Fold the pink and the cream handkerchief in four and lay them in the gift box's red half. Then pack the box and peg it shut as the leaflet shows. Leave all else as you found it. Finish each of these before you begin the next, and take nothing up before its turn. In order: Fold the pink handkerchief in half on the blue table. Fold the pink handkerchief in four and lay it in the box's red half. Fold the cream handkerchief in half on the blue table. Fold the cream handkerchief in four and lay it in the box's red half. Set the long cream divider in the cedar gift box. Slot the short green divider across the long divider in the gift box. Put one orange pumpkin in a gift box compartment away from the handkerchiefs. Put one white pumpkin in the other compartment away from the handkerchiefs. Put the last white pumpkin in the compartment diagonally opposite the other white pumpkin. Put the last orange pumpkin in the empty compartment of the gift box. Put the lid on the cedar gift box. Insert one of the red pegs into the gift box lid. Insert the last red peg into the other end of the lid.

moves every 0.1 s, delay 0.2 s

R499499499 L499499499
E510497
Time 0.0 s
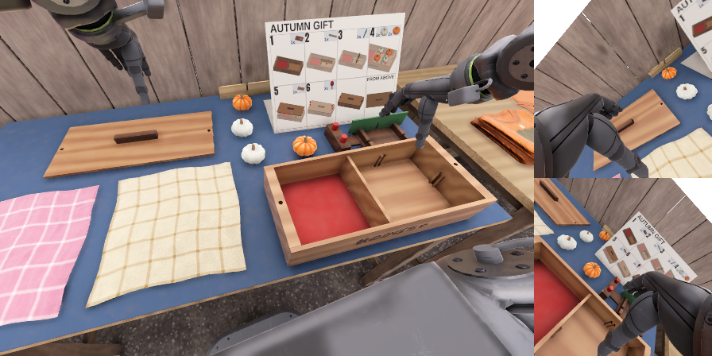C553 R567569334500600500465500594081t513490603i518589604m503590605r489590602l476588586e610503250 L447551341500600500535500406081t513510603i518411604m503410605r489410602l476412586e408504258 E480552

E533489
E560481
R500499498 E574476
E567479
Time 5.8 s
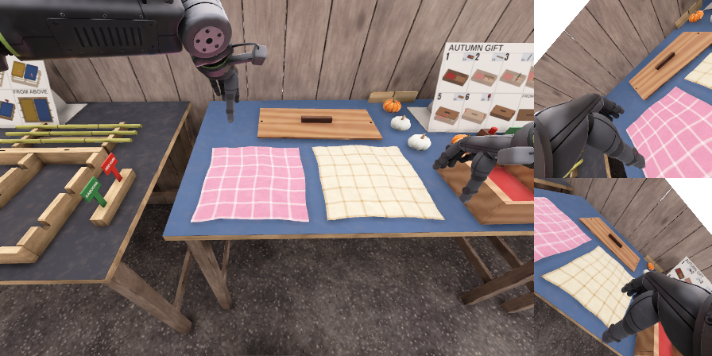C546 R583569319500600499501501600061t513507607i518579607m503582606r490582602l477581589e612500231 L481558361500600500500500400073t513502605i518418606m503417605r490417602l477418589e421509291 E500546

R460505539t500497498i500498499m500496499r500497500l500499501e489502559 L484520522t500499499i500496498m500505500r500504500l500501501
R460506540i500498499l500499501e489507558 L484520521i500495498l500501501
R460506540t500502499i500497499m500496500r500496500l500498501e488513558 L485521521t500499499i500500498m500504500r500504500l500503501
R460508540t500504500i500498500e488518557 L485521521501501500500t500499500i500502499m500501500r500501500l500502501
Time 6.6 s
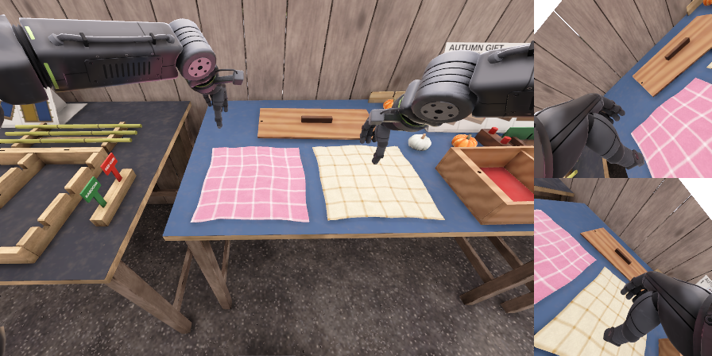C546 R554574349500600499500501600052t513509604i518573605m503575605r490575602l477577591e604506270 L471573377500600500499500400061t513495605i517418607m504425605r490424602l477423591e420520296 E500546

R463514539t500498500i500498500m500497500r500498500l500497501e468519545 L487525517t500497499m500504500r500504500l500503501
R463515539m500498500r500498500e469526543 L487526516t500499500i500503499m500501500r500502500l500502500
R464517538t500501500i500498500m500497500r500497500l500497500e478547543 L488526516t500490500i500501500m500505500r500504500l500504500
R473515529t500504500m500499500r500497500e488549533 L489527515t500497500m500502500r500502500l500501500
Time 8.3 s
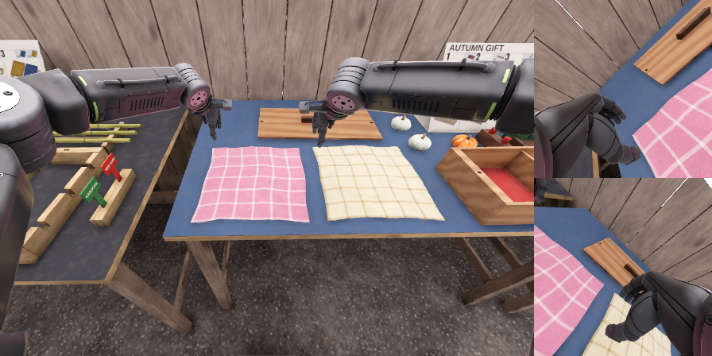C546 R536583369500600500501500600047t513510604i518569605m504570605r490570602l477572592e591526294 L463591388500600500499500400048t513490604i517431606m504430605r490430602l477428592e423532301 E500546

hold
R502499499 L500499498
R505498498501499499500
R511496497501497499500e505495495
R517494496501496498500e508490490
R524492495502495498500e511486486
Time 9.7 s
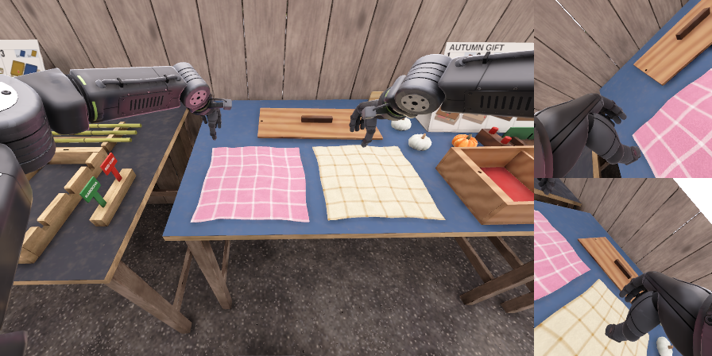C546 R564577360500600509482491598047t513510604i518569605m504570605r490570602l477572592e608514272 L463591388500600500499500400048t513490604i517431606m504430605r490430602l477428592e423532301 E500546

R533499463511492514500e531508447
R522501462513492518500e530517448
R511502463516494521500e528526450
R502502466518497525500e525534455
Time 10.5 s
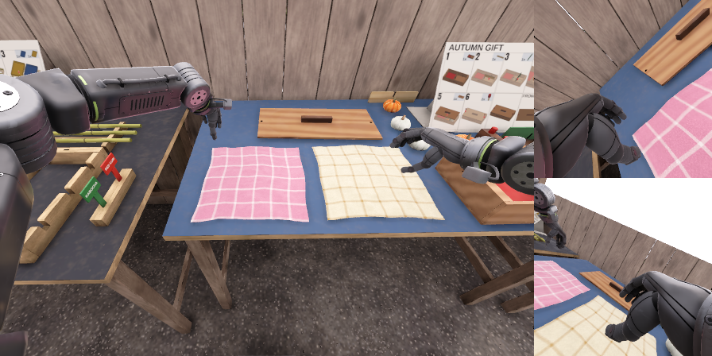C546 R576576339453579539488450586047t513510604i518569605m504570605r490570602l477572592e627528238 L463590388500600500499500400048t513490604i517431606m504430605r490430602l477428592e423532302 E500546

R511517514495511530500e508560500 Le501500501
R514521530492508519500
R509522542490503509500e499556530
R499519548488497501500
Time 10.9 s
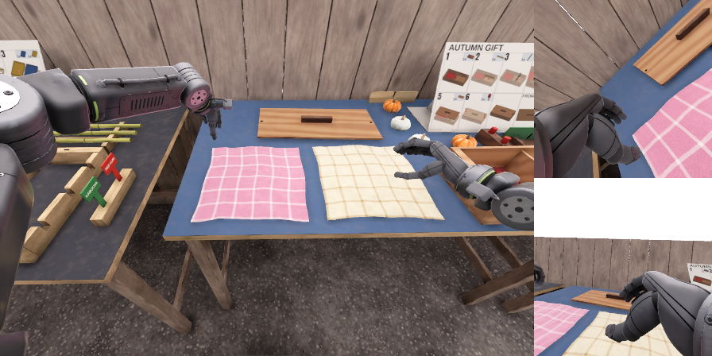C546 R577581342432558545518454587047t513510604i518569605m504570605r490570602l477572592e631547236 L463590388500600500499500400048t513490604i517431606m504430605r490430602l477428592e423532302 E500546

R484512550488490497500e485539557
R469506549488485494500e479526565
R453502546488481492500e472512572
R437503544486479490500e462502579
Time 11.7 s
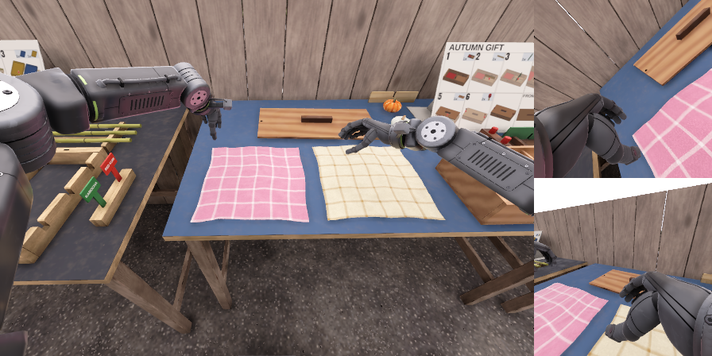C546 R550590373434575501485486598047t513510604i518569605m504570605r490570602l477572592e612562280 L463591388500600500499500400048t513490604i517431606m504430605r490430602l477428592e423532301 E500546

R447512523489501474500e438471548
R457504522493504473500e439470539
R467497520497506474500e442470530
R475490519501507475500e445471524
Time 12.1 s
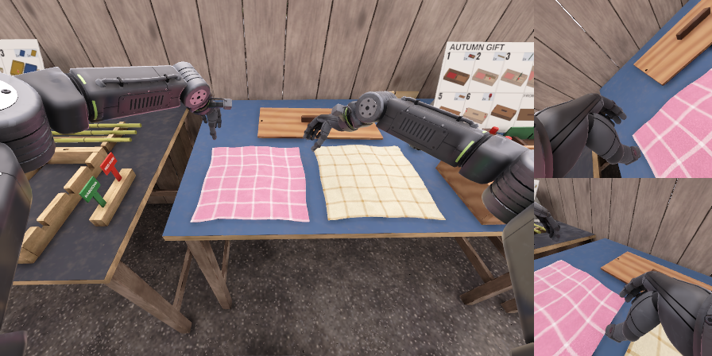C546 R531595381458590487482506598047t513510604i518569605m504570605r490570602l477572592e591552298 L463590388500600500499500400048t513490604i517431606m504430605r490430602l477428592e423531301 E500546

R481485518504508477500e450474517
R485480516505509479500e454475511
R489479513506508482500e461481507
R492479511506507486500e467483504
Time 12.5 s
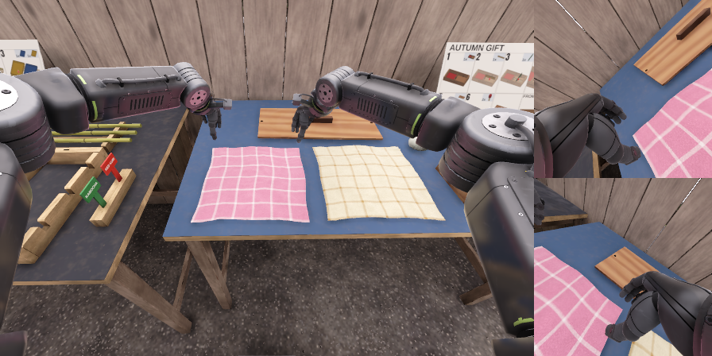C546 R524591388484598491492507599047t513510604i518569605m504570605r490570602l477572592e574542305 L463591388500600500499500400048t513490604i517431606m504430605r490430602l477428592e423532301 E500546

R495482508506506489500
R497486505505504492500
R498492502
hold
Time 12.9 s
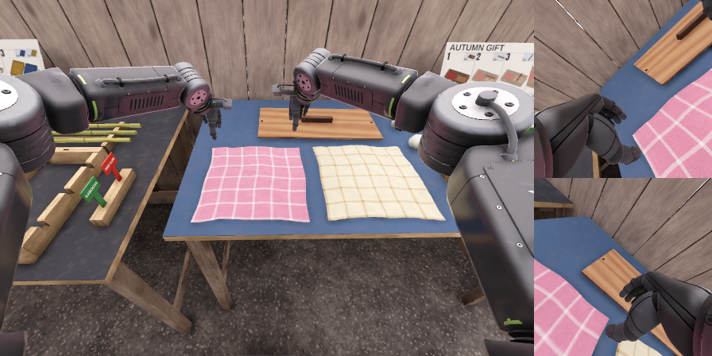C546 R522585392498600499500501600047t513510604i518569605m504570605r490570602l477572592e565536306 L463591388500600500499500400048t513490604i517431606m504430605r490430602l477428592e423531301 E500546

R500499499
hold
hold
R501503498t500502500i500497500m500497500r500497500l500497500 L500502499t500498500i500503500m500503500r500503500l500503500
R501507497t500509499i500495500m500498500 L500505500t500491500i500504500m500502500
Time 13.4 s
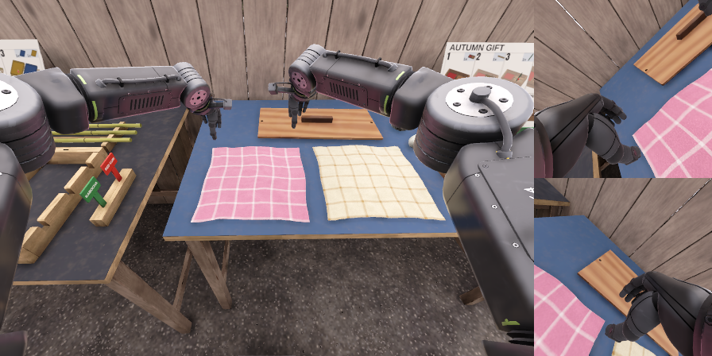C546 R521584393500600500501500600047t513510604i518569605m504570605r490570602l477572592e564536306 L463591388500600500499500400048t513490604i517431606m504430605r490430602l477428592e423532301 E500546

R501514497t500502500i500498500r500498500 L499510501t500498500i500502500r500502500l500501500
R500520497t500510499i500495500m500497500r500499500 L498515501t500492499i500504499m500503499l500501500
R500525496t500497500i500501500m500499500 L498519501t500503500i501500500m500501500
R500527496501501500500 L498521501500501500500
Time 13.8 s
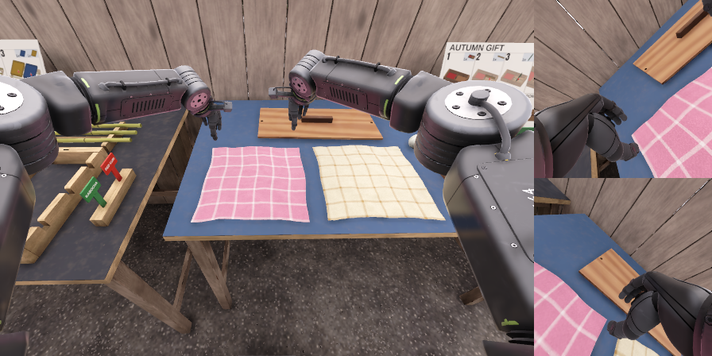C546 R522588392500600500501500600039t513515604i518566605m504567605r490568602l477569592e565537306 L463594388500600500499500400040t513485604i517434605m504433605r490433602l477431592e423533302 E500546

R501528496 L498521502
R501528496 L498521501i500499500
R501529496 L499521501
R501528497e495513502 L500521500l500499500e507511504
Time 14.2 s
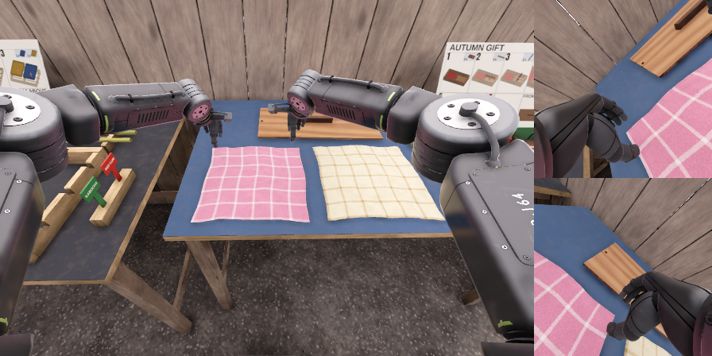C546 R522598391500600500502500600041t513512604i518567605m504567605r490567602l477569592e566542307 L462601389500600500498500400042t513488604i518434605m504433605r490432602l477432592e424538303 E500546

R501527497 L500521500
R501524498 L500519500
R500520498 L500515499
R500514498 L500510499
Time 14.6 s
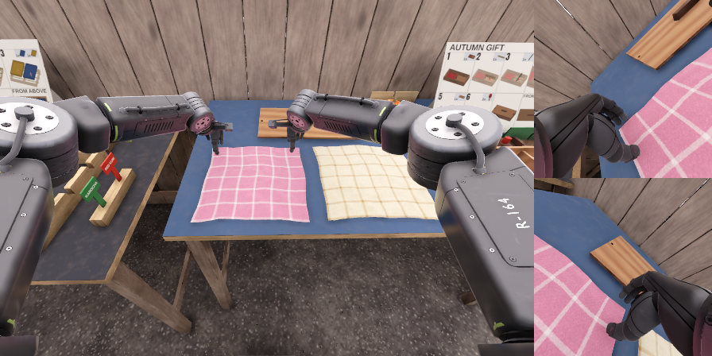C546 R522608391500600500502500600042t513512604i518567605m504567605r490567602l477569592e565546307 L462609390500600500498500400043t513488604i518433605m504433605r490432602l477431592e425541304 E500546

R500507498 L500505498
hold
L500500498
hold
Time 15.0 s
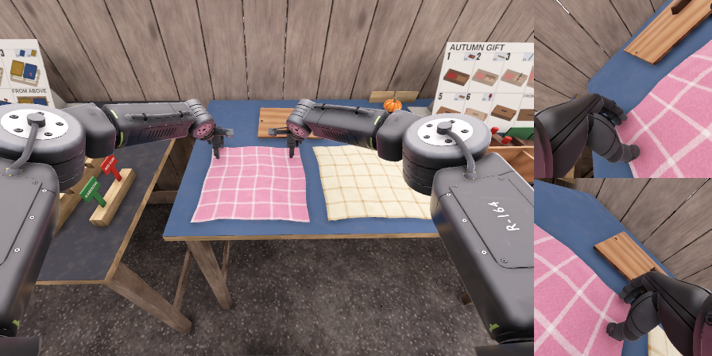C546 R522612391500600500502500600042t513512604i518567605m504567605r490567602l477569592e565548307 L462612390500600500498500400043t513488604i518433605m504433605r490433602l477431592e426543304 E500546

hold
R500500498
R500501498 L500501499
R500502498 L500502499
R501503499 L500503499
R501503499 L500503498
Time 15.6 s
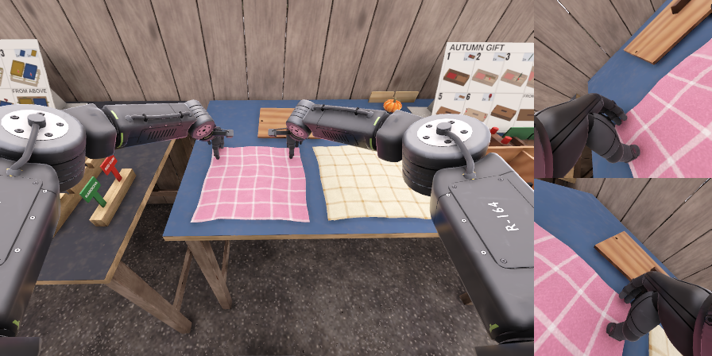C546 R522612391500600500502500600042t513512604i518567605m504567605r490567602l477569592e565549307 L462612390500600500498500400043t513488604i518433605m504433605r490433602l477431592e426543304 E500546

R501503499 L501503498
R500502499 L501503498
R500502498 L500503499
R500503498 L500503499
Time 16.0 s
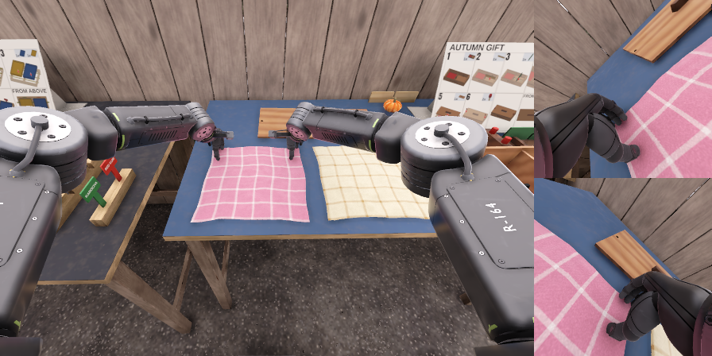C546 R522614391500600500502500600042t513512604i518567605m504567605r490567602l477569592e564549307 L462614390500600500498500400043t513488604i518433605m504433605r490433602l477431592e426544304 E500546

R500503498 L500503498
R500503499 L500503498
hold
R501503499
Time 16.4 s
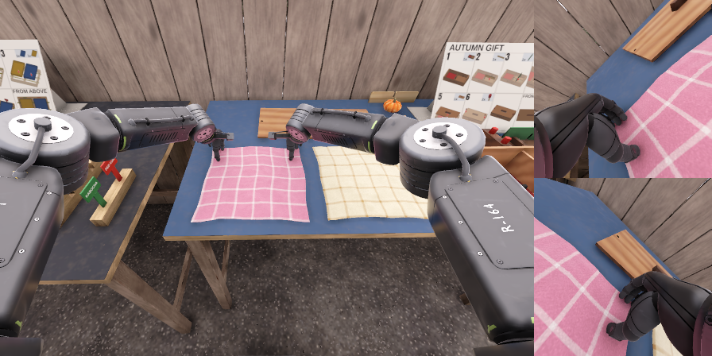C546 R522614391500600501502499600042t513512604i518567605m504567605r490567602l477569592e564550308 L462614390500600501498501400043t513488604i518433605m504433605r490433602l477431592e426545305 E500546

hold
Lt499500500
Li499500500
Rt500500501
Rm499500501
Rt500505500i500498500m500499500r500495500l500495500 Lt500496500i500502500m500501500r500504500l500504500
Rt501515497i500492499m500496499r500494500l500494500 Lt501485498i500508499m500504500r500506500l500506500
Rt502525494i500487498m500493499 Lt502475494i500513498m500506499
Ri500488498m500493499r500496500l500496500 Lt502475493i500514497m500508498r500504500l500504500
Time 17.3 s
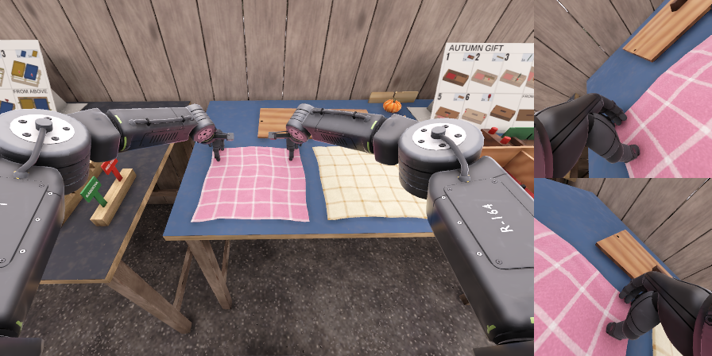C546 R522614391500600501502499600040t513513605i518566605m503566605r490565602l477566592e564550308 L462614391500600501498501400041t513487604i517434605m504433605r490434602l477433592e426545305 E500546

R500502499t501511498m500495500r500495500l500496500 Lt501486496i500509498m500507499r500505500l500505500
Rt499500501i500496500m500497500r500494500l500494500 Lt500499501i500504500r500506500l500506500
Rt499495503i500499501m500499501l500496500 Lt499505503i500500501m500501501l500504500
R501502498t499490503i500503501m500501501r499500500l500500501 L500502498t499511504i500496502m500498502r499500500l500499500
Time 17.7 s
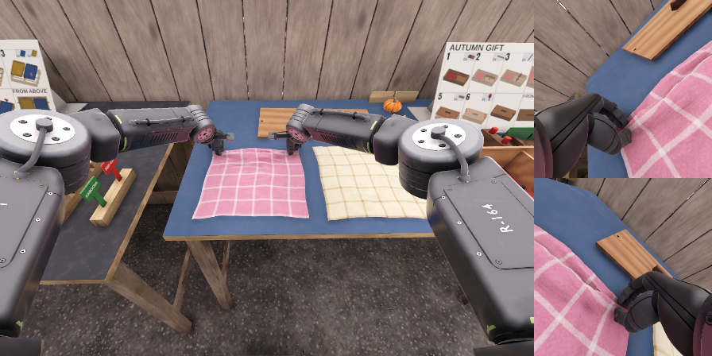C546 R522615391500600501502499600008t515536600i518554603m504558604r490559602l477561592e564550308 L462615390500600500498500400005t515462599i518447603m504442603r490441602l477439592e426545305 E500546

Rt499486503i500506501m500503501r500505500l500505500 Lt499516504i500493502m500496502r500496500l500496500
Rt499486502i500507501m500504501r500506500 Lt499515503i500492502r500495500l500495500
Rt499489501i500507501 Lt499511502i500491502m500496502r500496500
Rt499491501i500506501m499503501l500502500 Lt499509501i500492501m500496501
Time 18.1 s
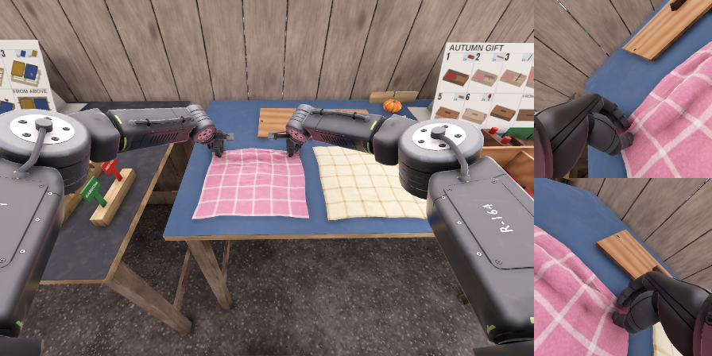C546 R522615391500600501502499600019t513526603i518556604m504559604r489559602l477561592e564550308 L462615390500600501498501400019t513474603i518445604m504442604r489441602l477439592e426545305 E500546

Rt500492501i500505501m499503501 Lt499508501i500493501
Rt500494501 L500503499i500494501m499496501
Rt500503500i500499500m500500501r500495500l500495500 Lt500504501i500497501m499499501r500502500l500501500
Rt501515497i500493499m500497499r500494500l500494500 Lt500501500i500498500
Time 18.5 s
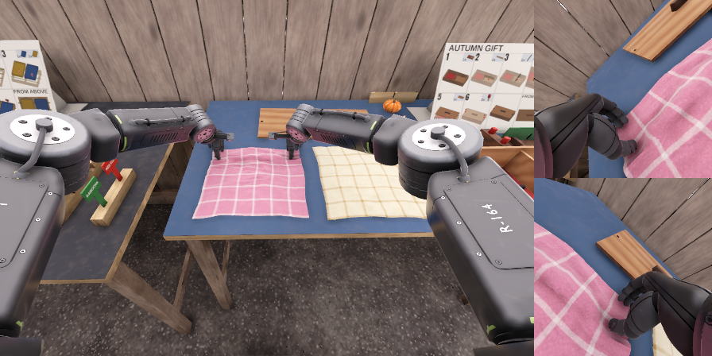C546 R522614391500600501502499600032t512517604i518561605m503561605r490562602l477564592e564550308 L462614391500600501498501400029t513481604i518440605m504439605r489438602l477437592e426545305 E500546

Rt502525493i500488497m500494498 Lt501492499i500503500m500502500r500506500l500506500
Rt503528490i500486496m500492498 Lt501486497i500507499m500503499
Rt503521491i500487496m500492498r500497500l500497500 Lt502477493i500511497m500506498
Rt501507498i500494499m500496500r500496500l500496500 Lt503474489i500516495m501508497r500503500l500503500
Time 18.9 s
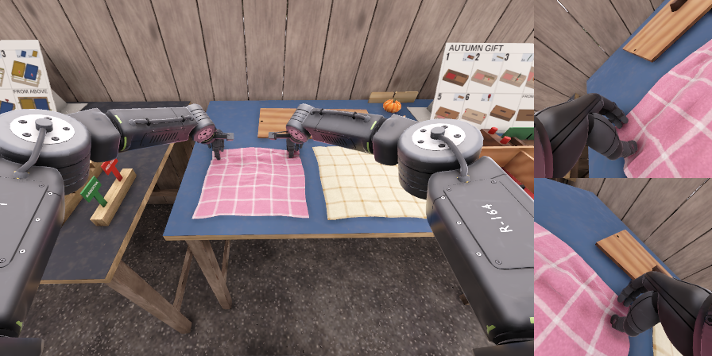C546 R522615392500600501502499600009t514534601i518554603m503557604r490556602l477558592e564551308 L462614391500600501498501400026t513479604i517440605m503440605r489442602l477440592e426545305 E500546

Rt500498502i500497500r500496500l500496500 Lt501486495i500510498m501506499r500503500l500503500
R500502498t499494504i499498501m500500502r500496500l500496500 Lt500500501i500502500m500502501r500503500l500503500
Rt499493504i500499501r500496500l500496500 Lt499505503i499501501r500503500l500503500
Rt499493503i500501501 Lt499506503r500504500l500504500
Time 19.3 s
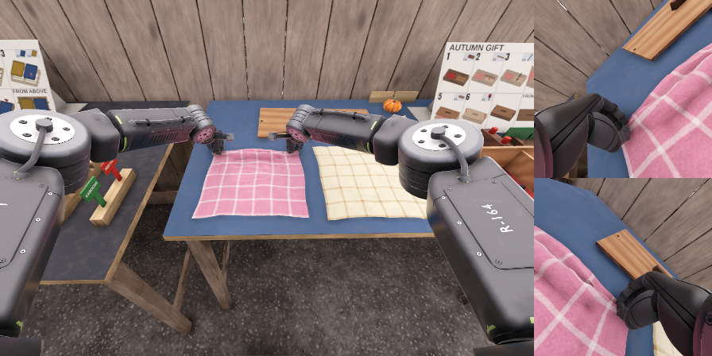C546 R522615391500600501502499600000t514541599i518550603m503551603r490552602l476554592e564550308 L462615390500600500498500400000t514460599i518450603m504447603r489446602l477445592e426545305 E500546

Rt499494502m500501501 L501502499t499506503i500500501r500502500l500502500
Rt499493502i500504501m500503501r500503500l500503500 L500503499t499508503i500497501m500498501r500499500l500498500
Rt499490502i500506501m500504501r500506500l500506500 Lt499511502i500494501m500497501r500495500l500495500
Rt500490502i500506502m500505502r500507500l500507500 Lt500511502m500496501r500494500l500494500
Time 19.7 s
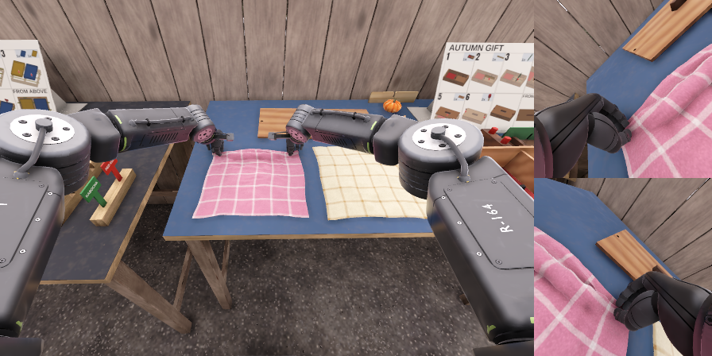C546 R522615391500600501502499600005t513533602i518550604m503551604r490549602l476551592e564550308 L462615391500600501498501400004t513466602i517451604m503447604r489450602l476448592e426545305 E500546

Rt500490502i500506502 Lt500510502i500493502m500496502
Rt500491501i500505501m500504501 Lt500509502i501494502
Rt500495501i500503501m500502501r500499500l501499500 L501503499t500500501i500498501m500499501r500504500l501504500
Ri500503501 Lt501491498i500503499m500501499r500506500l501506500
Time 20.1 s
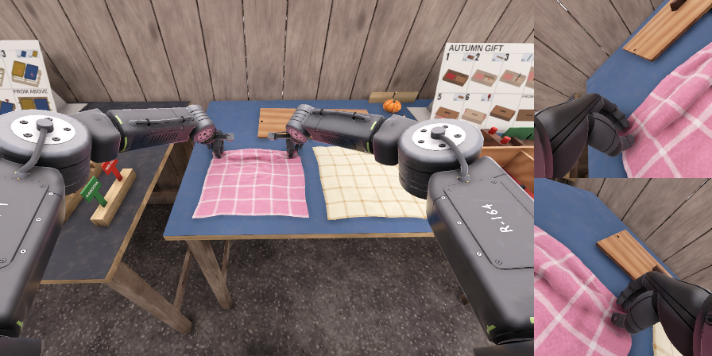C546 R522614391500600501502499600016t513525604i518554605m503554605r490556602l476558592e564550308 L462615391500600501498501400017t513474604i517446605m503445605r489444602l476442592e426545305 E500546

Rt500500501i500501500r500498500l500497500 Lt501484495i500506498m500503499
Rt501509498i500497499m500498499r500494500l500495500 L500503499t501486496
R501503499t501516496i500493498m500496499l500495500 Lt501494498i500503500
Rt501516495 Lt500501501i500500501r500501500l500501500
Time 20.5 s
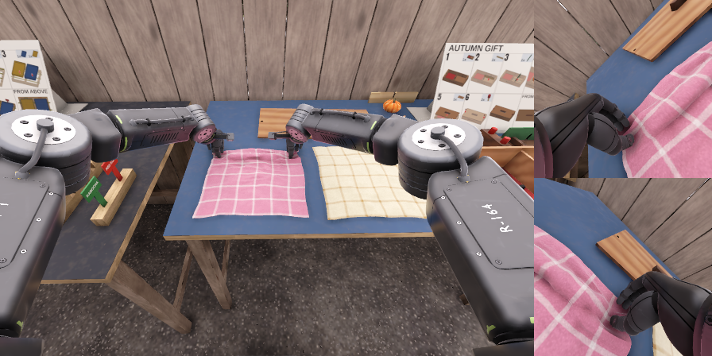C545 R522614391500600501502499600019t513523604i518554605m503555605r490555602l477556592e564550308 L462615391500600500498500400005t513465602i517449604m503447604r489449602l477447592e426545306 E500546

Rt502519492i500490497m500495498l500498500 L500502499t500496499i500503500m500502500
Rt502515493i499491497m500495499r500498500l500498500 Lt501494498i500504499m500502500r500502500l500502500
R500502499t503517491i499488495m500494498 Lt502486494i500508497m500505499
Rr500498500l500498500 Lr500502500l500502500
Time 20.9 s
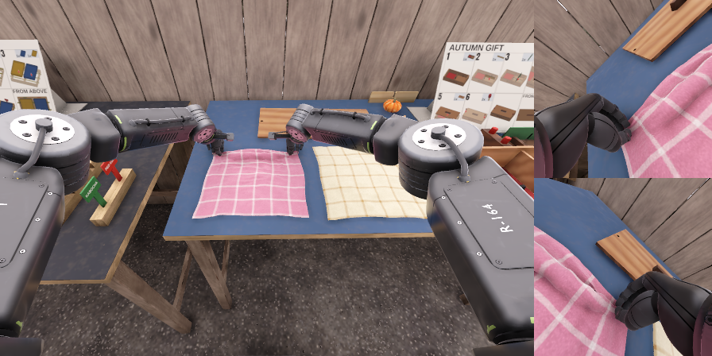C546 R522615391500600501502499600000t514539600i518549604m503550603r490549602l477551592e564550308 L462615391500600500498500400000t514463601i518451604m503449604r489450602l477449592e426545305 E500546

R501503499t502511495i500488496r500498500l500498500 Lt501489495r500502500
Rt501504499i500493498m500499500r500497500l500497500 L501503498t501492497i499506498m500501500r500502500l500502500
Rt501499501i500495499m500501501 Lt500496499i499504499m500500501
R500503499t501496503i499497500m500501502r500498500l500498500 Lt500500501i499503500m500499501r500501500
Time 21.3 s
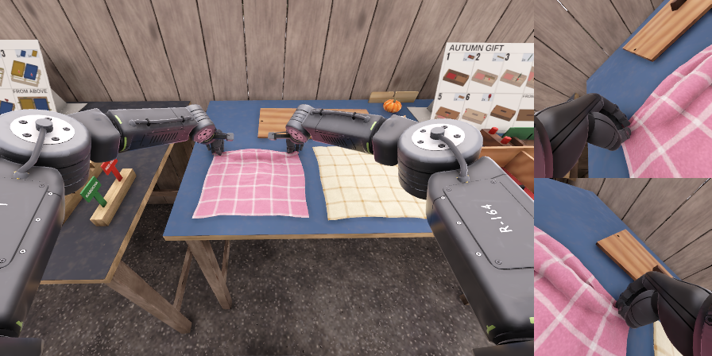C546 R522615391500600501502499600000t513544598i518547603m503546602r490547602l477549592e564550308 L462615391500600501498501400000t514461601i518451604m503452603r489452602l477451592e426545305 E500546

Lt501494498i499506499m500501500r500501500l500501500
Rt501497502r500499500l500499500 L500503499t501493497i500507498m500502499r500501500l500501500
R500504499499500499500t502506498i500493498m500497499r500498500l500498500 L500503499499500500500t502485492i500512496m500505498r500502500l500502500
Rt502509496i500492497 Lt503483491i499513495
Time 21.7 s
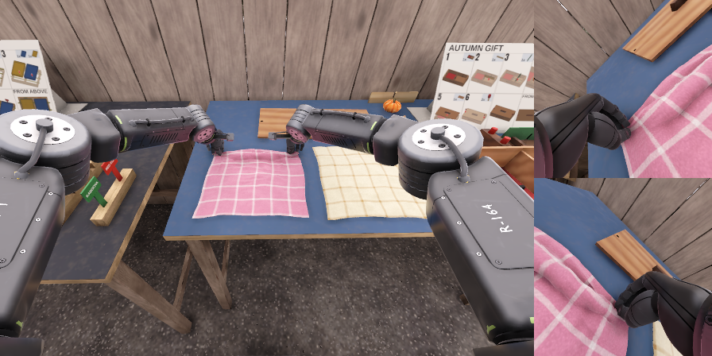C546 R522615391500600501502499600000t512540601i517546604m503547604r490545602l477546592e564550308 L462615391500600501498501400000t513461602i517451605m503452604r489454602l477452592e426545305 E500546

R500503499t503516491i499487495m501495498 Lt503478487i499516494m500506498
R500503498t505520488i499485493m501494497 Lt504477486i499517493
Ri499484493m501493497 Lt504476486m501506498
Rt505519488i500484492r500499500l500499500 Lm501507497r500501500l500501500
